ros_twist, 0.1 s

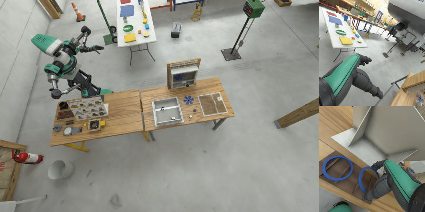R 313 -278 76, 0 0 -100, 40 -92 0, 89, tips 15 -4 125, 23 101 125, 6 101 125, -10 40 62, -22 39 56. L 459 219 484, 89 0 -46, 5 -99 10, 96, tips 15 12 123, 21 -106 124, 4 -106 125, -13 -107 122, -28 -104 102. Base. Camera 1607 -1000 1757, -16 42 -89, 97 23 -7

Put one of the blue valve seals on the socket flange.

right_twist: {linear: {x: 0.057, y: 0.028, z: 0.270}, angular: {x: 0.00, y: 0.00, z: 0.00}}
right_gripper: {position: 0.087}
right_thumb: {thumb_x: 0.000, thumb_y: 0.000, thumb_z: 0.000}
right_index: {index_x: 0.000, index_y: 0.000, index_z: 0.000}
right_middle: {middle_x: 0.000, middle_y: 0.000, middle_z: 0.000}
right_ring: {ring_x: 0.000, ring_y: 0.000, ring_z: 0.000}
right_little: {little_x: 0.000, little_y: 0.000, little_z: 0.000}
left_twist: {linear: {x: 0.000, y: 0.000, z: 0.000}, angular: {x: 0.00, y: 0.00, z: 0.00}}
left_gripper: {position: 0.096}
left_thumb: {thumb_x: 0.000, thumb_y: 0.000, thumb_z: 0.000}
left_index: {index_x: 0.000, index_y: 0.000, index_z: 0.000}
left_middle: {middle_x: 0.000, middle_y: 0.000, middle_z: 0.000}
left_ring: {ring_x: 0.000, ring_y: 0.000, ring_z: 0.000}
left_little: {little_x: 0.000, little_y: 0.000, little_z: 0.000}
cmd_vel: {linear: {x: 0.000, y: 0.000}, angular: {z: 0.00}}
